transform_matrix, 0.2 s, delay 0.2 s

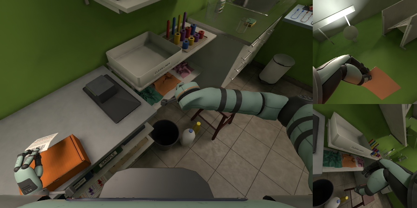R 451 -99 1031, 14 -1 -99, 99 -9 14, 36, tips 13 15 105, 18 63 105, 3 64 105. L 195 386 1075, 89 38 -26, -19 -21 -96, 0, tips 14 -34 104, 21 -41 105, 5 -44 104. Base. Head 0 54. Camera 68 1 1526, 58 0 -82, 0 -100 0
right matrix: 0.089 0.987 0.137 0.451 0.996 -0.088 -0.015 -0.099 -0.002 0.138 -0.990 1.031; gripper: 0.036; thumb: 0.013 0.015 0.105; index: 0.018 0.063 0.105; middle: 0.003 0.064 0.105
left matrix: 0.421 -0.188 0.887 0.195 -0.900 -0.210 0.382 0.386 0.114 -0.959 -0.258 1.075; gripper: 0.000; thumb: 0.014 -0.034 0.104; index: 0.021 -0.041 0.105; middle: 0.005 -0.044 0.104
base: 0.000 0.000 0.000
head: 0.000 0.949

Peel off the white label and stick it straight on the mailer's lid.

right matrix: 0.089 0.987 0.136 0.452 0.996 -0.088 -0.015 -0.098 -0.002 0.137 -0.991 1.031; middle: 0.004 0.064 0.105
left matrix: 0.362 -0.202 0.910 0.223 -0.925 -0.198 0.324 0.371 0.115 -0.959 -0.259 1.075; thumb: 0.017 -0.050 0.098; index: 0.017 -0.030 0.100; middle: 0.004 -0.037 0.101
base: -0.004 0.003 0.057
